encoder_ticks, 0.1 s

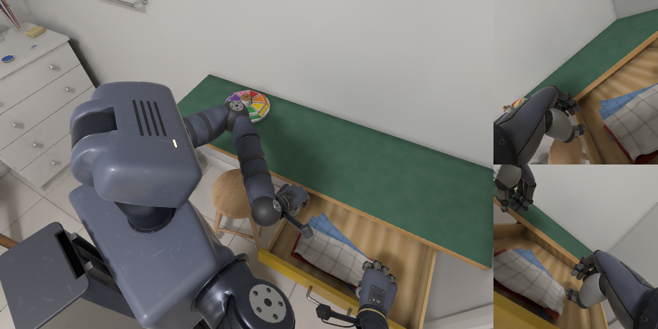R joints 54 103 -100 136 -56 -22 127, 381 -319 863, 43 17 -88, 83 31 47, 26, tips 15 27 124, 21 67 125, 4 67 125, -12 68 122, -27 70 109. L joints 79 1 -102 119 35 -112 124, 397 -69 881, 19 -3 -98, -97 -17 -18, 25, tips 15 -27 125, 21 -67 125, 4 -67 125, -13 -67 122, -28 -69 109. Torso joints 649. Base. Camera 39 -277 1643, 38 47 -80, 74 -67 -5
2658,3217,907,3591,1405,1803,3493,26,15,27,124,21,67,125,4,67,125,-12,68,122,-27,70,109,2951,2059,892,3405,2443,774,3462,25,15,-27,125,21,-67,125,4,-67,125,-13,-67,122,-28,-69,109,649,0,0,2048

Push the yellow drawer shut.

2666,3227,804,3600,1211,1695,3616,25,15,27,124,21,67,125,4,67,125,-12,68,122,-27,70,109,2967,2109,893,3439,2451,795,3456,25,15,-27,125,21,-67,126,4,-67,125,-13,-67,122,-28,-68,109,648,0,0,2048
